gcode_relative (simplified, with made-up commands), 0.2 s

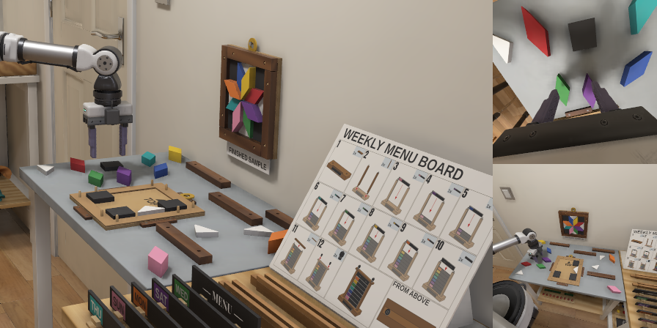R 594 275 70, 0 0 -100, 99 14 0, 62. Base. Camera 294 -1666 598, 31 91 -27, 95 -31 4

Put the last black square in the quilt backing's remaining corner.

G91 G1 X12.3 Y48.8 Z-3.0 A0.0 B-0.2 C-1.3 S62.1
